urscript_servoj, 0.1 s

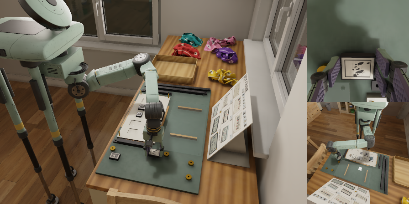R joints -26 106 93 100 74 85 17, 694 -210 45, 0 0 -100, -100 -1 0, 52. Torso joints 618. Base. Camera 909 -988 922, -22 78 -59, 97 26 -2
servoj([-0.4583, 1.8576, 1.6214, 1.7419, 1.2975, 1.4754, 0.3015])
rq_move(144)
set_torso([0.618])
set_base([0.000, 0.000, 0.0000])

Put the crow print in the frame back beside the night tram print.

servoj([-0.4858, 1.9045, 1.5620, 1.7440, 1.2415, 1.5242, 0.3130])
rq_move(165)
